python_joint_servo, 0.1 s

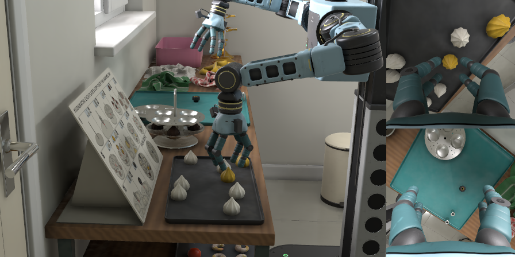R joints 96 82 -83 116 97 -81 89, 461 -312 222, 28 20 -94, 58 -82 0, 112, tips 18 -66 131, 19 66 131, -19 66 132, -19 -66 131. L joints 55 92 -70 111 -94 75 -131, 377 443 57, 0 0 -100, -87 -50 0, 33, tips 19 25 131, 19 -25 131, -19 -25 132, -19 25 131. Torso joints 650. Base. Camera 401 1782 564, 5 -95 -30, -100 -5 1
right.servo_j([1.670, 1.429, -1.450, 2.023, 1.685, -1.408, 1.560])
right.gripper.move(0.112)
right.move_thumb(0.018, -0.066, 0.131)
right.move_index(0.019, 0.066, 0.131)
right.move_middle(-0.019, 0.066, 0.132)
right.move_ring(-0.019, -0.066, 0.131)
left.servo_j([0.956, 1.614, -1.222, 1.930, -1.644, 1.312, -2.288])
left.gripper.move(0.033)
left.move_thumb(0.019, 0.025, 0.131)
left.move_index(0.019, -0.025, 0.131)
left.move_middle(-0.019, -0.025, 0.132)
left.move_ring(-0.019, 0.025, 0.131)
torso.move(0.650)
base.move(0.000, 0.000, 0.000)

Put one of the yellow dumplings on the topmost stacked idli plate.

right.servo_j([1.669, 1.429, -1.450, 2.027, 1.677, -1.407, 1.568])
right.gripper.move(0.111)
right.move_middle(-0.019, 0.065, 0.132)
left.move_thumb(0.019, 0.025, 0.132)
left.move_index(0.019, -0.025, 0.132)
